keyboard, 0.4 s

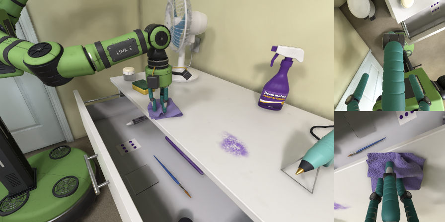R -16 288 497, 5 100 1, -70 3 72, 28. L -350 -46 890, 0 100 0, 56 0 -83, 102. Camera 515, 1 52 85, 100 -3 0

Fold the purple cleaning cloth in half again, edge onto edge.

R> x7
